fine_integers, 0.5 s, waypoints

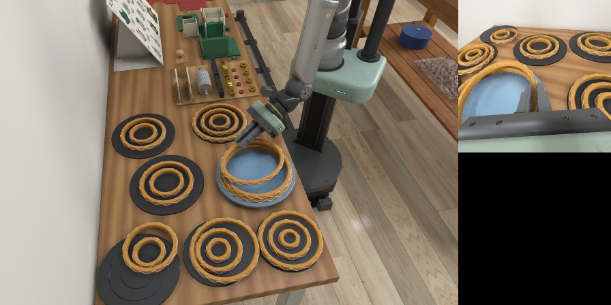R 612 -56 885, 76 -42 -50, -49 -87 0, 9. Camera 1236 255 1621, -58 -33 -75, -49 87 0
61164,-5553,88511,24432,-6352,14071,926

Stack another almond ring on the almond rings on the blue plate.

61135,-5474,87692,24367,-6449,14043,2326
